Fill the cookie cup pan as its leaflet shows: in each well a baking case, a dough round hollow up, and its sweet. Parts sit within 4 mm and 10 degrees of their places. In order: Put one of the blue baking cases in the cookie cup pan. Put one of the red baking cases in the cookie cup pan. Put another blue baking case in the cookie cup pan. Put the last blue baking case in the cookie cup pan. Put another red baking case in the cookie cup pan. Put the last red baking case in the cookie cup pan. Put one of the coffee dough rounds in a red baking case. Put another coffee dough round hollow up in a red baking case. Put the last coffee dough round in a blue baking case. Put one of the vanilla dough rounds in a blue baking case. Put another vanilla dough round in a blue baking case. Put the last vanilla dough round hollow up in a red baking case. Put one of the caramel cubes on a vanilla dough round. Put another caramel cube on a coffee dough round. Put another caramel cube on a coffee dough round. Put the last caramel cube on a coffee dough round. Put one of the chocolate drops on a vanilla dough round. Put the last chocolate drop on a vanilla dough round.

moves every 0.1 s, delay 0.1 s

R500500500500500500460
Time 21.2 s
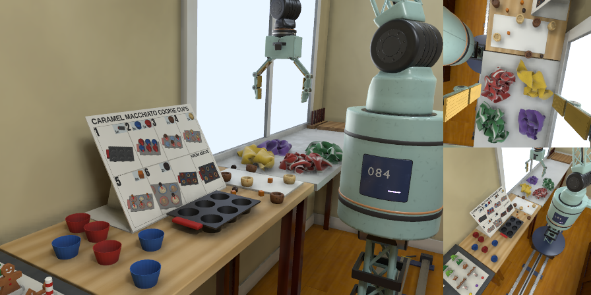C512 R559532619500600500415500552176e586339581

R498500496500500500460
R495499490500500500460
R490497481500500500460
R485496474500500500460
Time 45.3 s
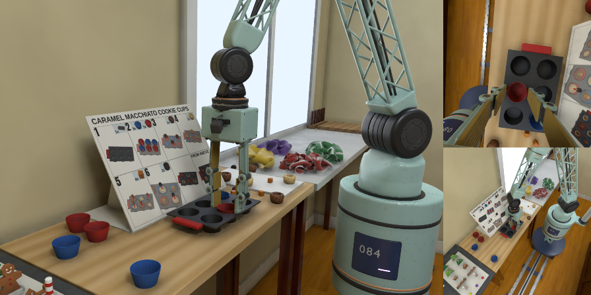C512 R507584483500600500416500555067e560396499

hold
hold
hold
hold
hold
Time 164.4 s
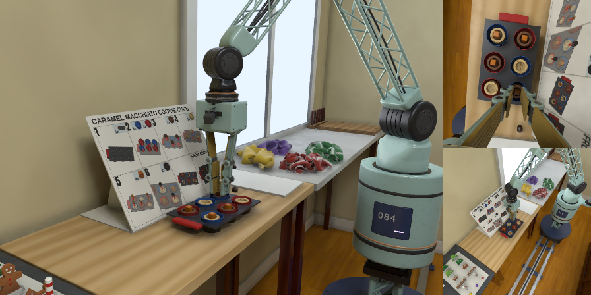C512 R502583508500600500416500555027e577414543

hold
hold
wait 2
R500493500
R501487501500500500513
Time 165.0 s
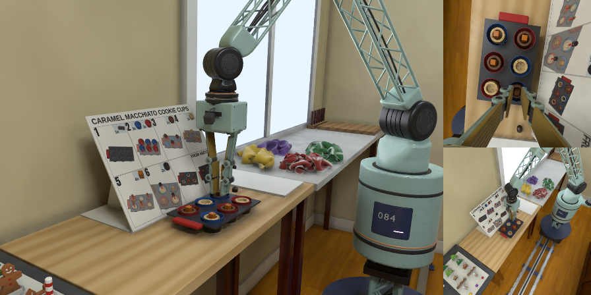C512 R502583508500600500416500555021e577413543

R504481508
R507481517
R512484530
R517492540
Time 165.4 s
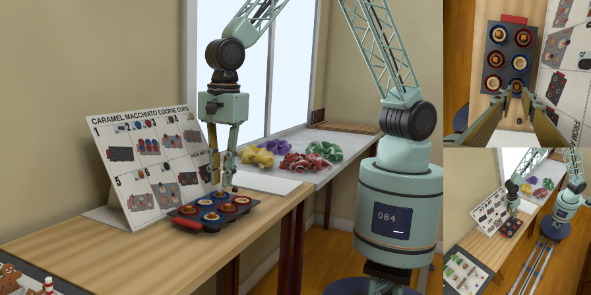C512 R504575513499600500416500555034e583408549

R518497545
R518500543
R514502536
R511505529
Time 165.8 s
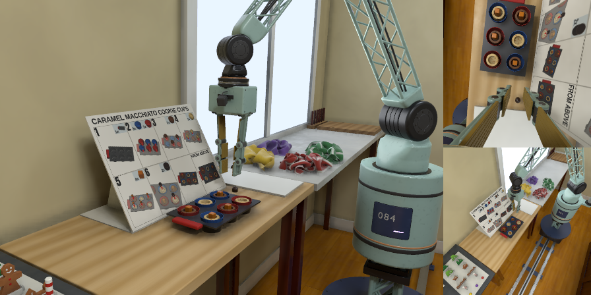C512 R511574531499600499416500555034e588402559

R508507519
R505508511
R502505504
hold
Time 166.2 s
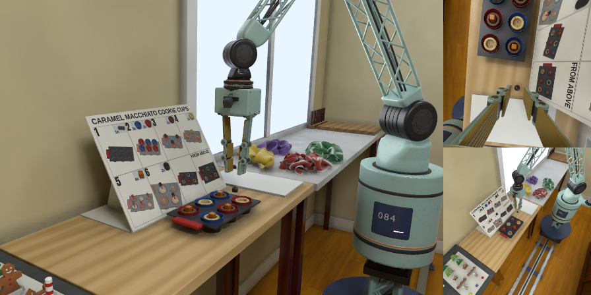C512 R514577539500600499416500555034e588402561

R500500500
hold
R500502500
R500510500
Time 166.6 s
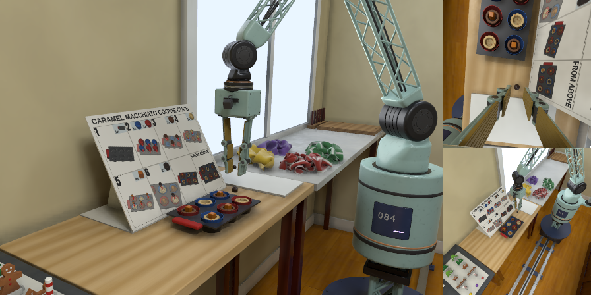C512 R514577539500600500416500555034e587403561

R500520500
R500525499
R500524500
R500519500
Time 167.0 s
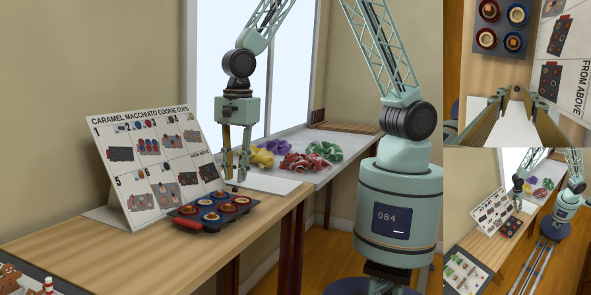C512 R514585539500600500416500555034e581407559

R500514500
R500507500
R500503500
hold
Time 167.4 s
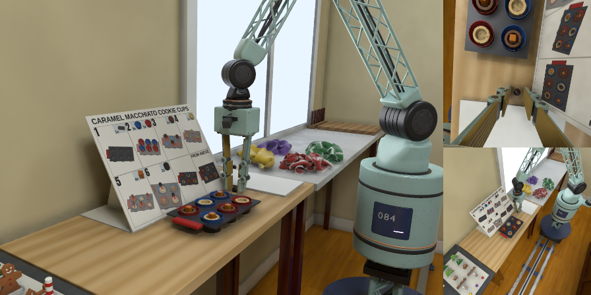C512 R514591539500600500416500555034e578409558

hold
hold
R500500500500500500480
hold
hold
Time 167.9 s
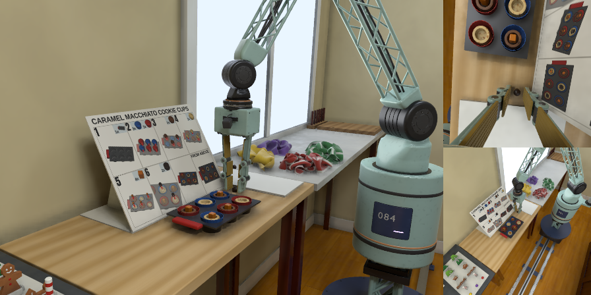C512 R514591539500600500416500555033e578409558

hold
hold
R500500500500500500493
hold
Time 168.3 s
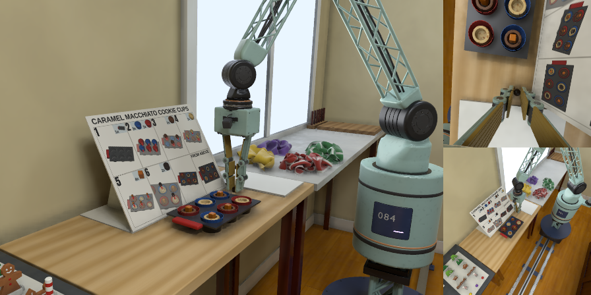C512 R514591539500600500416500555018e578409558

hold
R500493500
R500486500
R500476500
R498471497
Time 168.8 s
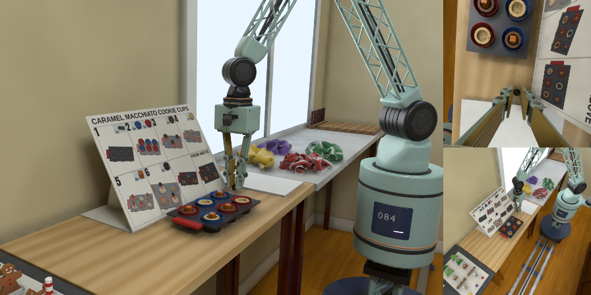C512 R514587539500600500416500555018e582406559

R494466488
R489468477
R481477462
R475487451
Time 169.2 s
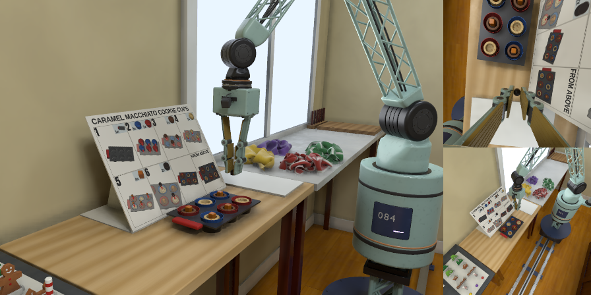C512 R511573532499600500416499555018e588403557

R472496444
R473500445
R475503449
R478504456
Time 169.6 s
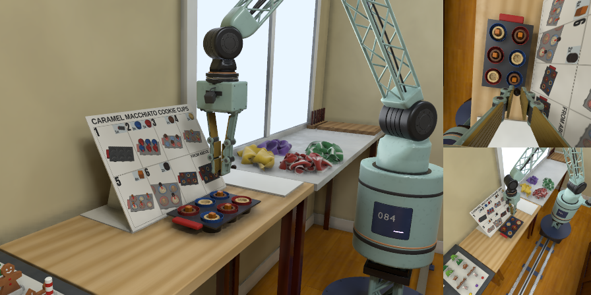C512 R500570509501600502416500555018e580411544

R482507464
R486509472
R491511482
R495511491
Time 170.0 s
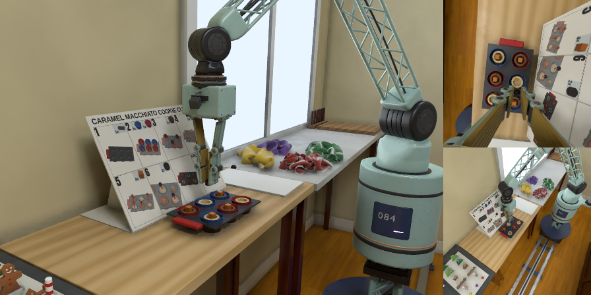C512 R493573494501600501416500555018e575417537

R498508496
hold
hold
hold
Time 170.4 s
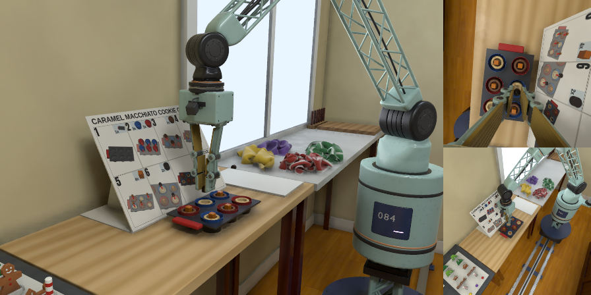C512 R492575493500600500416500555018e575418536

R500510500
R500518501
R500519500
R500512500
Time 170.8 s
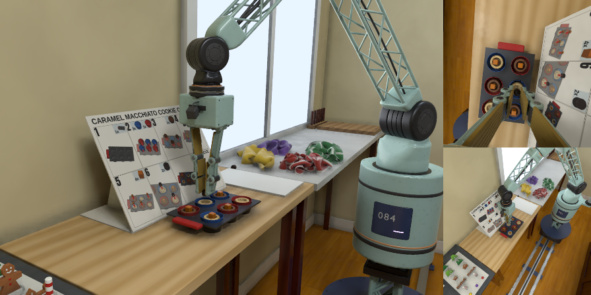C512 R492580493501600500416500555018e572420535

R500507500
R500504500500500500515
R500501500500500500508
hold
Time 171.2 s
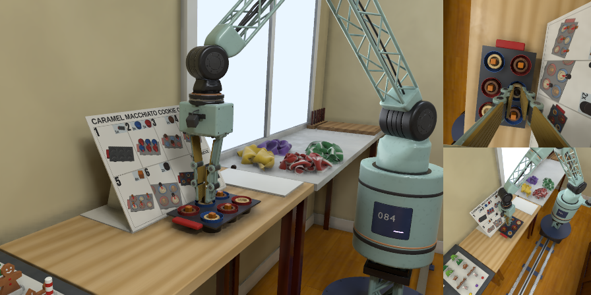C512 R492583493500600500416500555018e571421534

hold
hold
hold
R500493500
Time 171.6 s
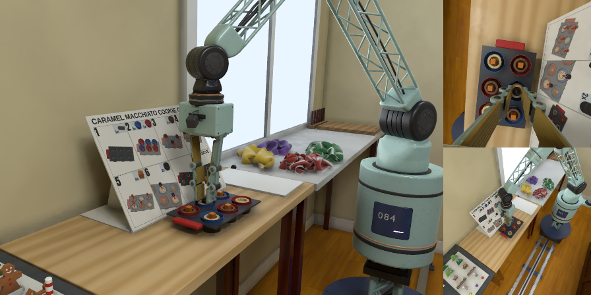C512 R492583493500600500416500555026e571421534

R501485501500501500505
R504478508499504501500
R507477518498508501500
R512482531496516502500
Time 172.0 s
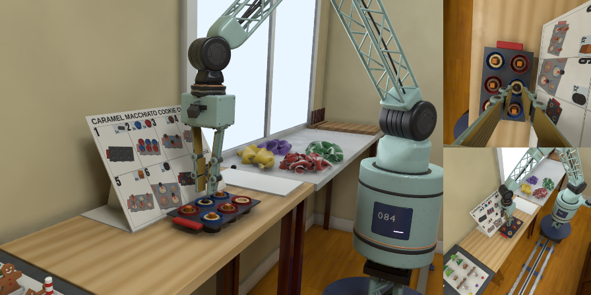C512 R494575497499600499420500560031e576415539

R515489541493525503500
R517495545491530502500
R517497544491532501500
R515500540491533500500
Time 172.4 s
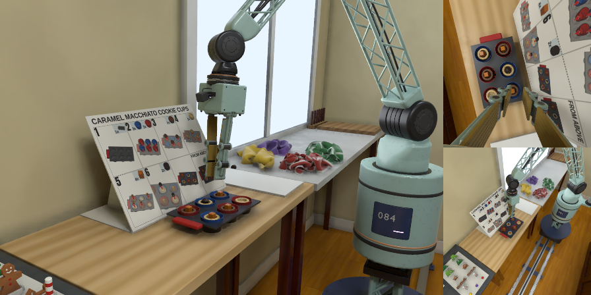C512 R500572515492599488451507587031e585405554

R515499539490532500500
R514499537490532499500
R513499535489532498500
R511500534488532497500
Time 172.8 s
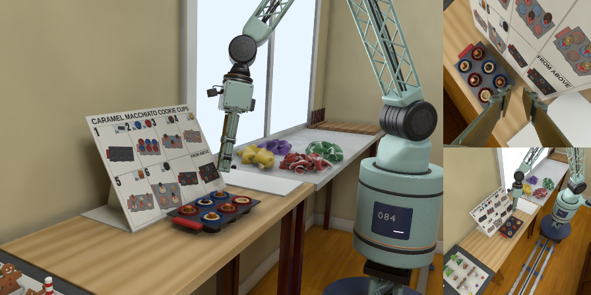C512 R506572531484596477498523597031e592399567

R511500535487531496500
R511500534487530495500
R510500534486530494500
R509500533485530493500
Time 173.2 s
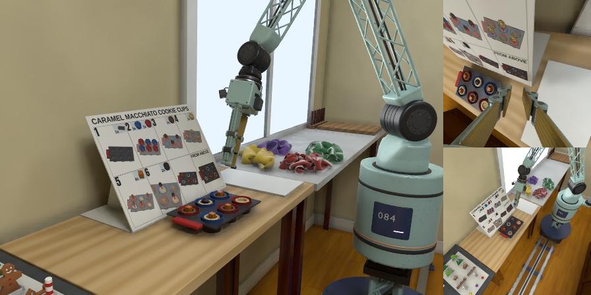C512 R511572546477591466543541581031e596396579

R508500534485530493500
R508500534485529492500
R507501535484528491500
R506501535483527490500
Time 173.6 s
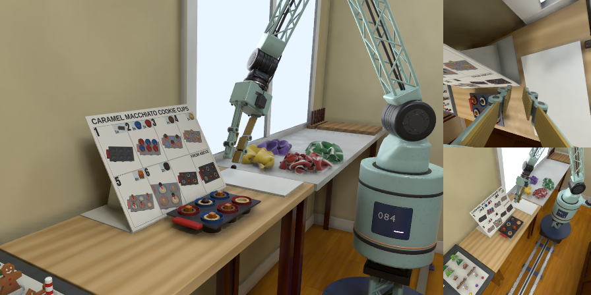C512 R514571561470585457577548542031e596396592

R505500536482527490500
R504500537482527489500
R504501539482526488500
R503501540481525488500
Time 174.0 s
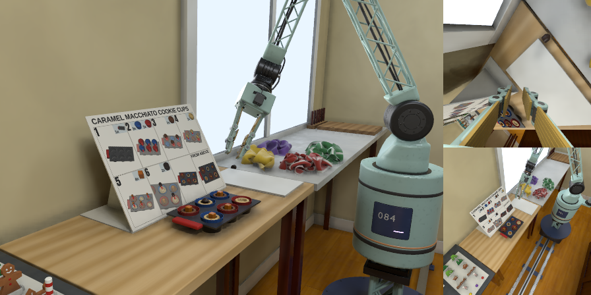C512 R515571577464577448592539495031e594399607

R502501542480524488500
R501502542482521488500
R501503540484518488500
R501505535486515490500
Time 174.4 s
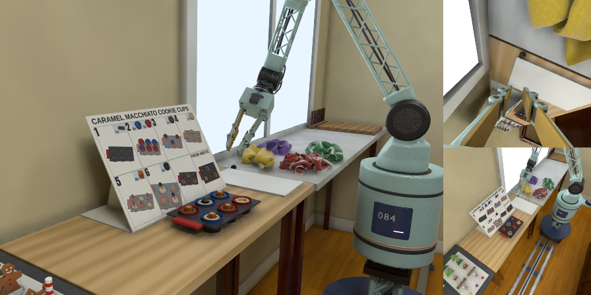C512 R516572595459569440589516457031e591404625

R501508530488512492500
R501510520492508494500
R500511511495505496500
R500507504
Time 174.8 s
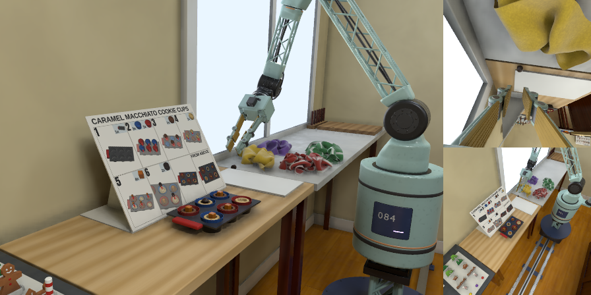C512 R516575604457564436583500444031e587410636

hold
hold
hold
R500511499
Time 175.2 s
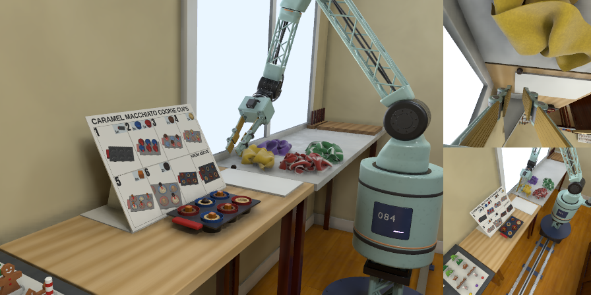C512 R516576605457564436583500444031e586411637

R500522499500499500500
R499528500500498500500
R500526501
R501521501
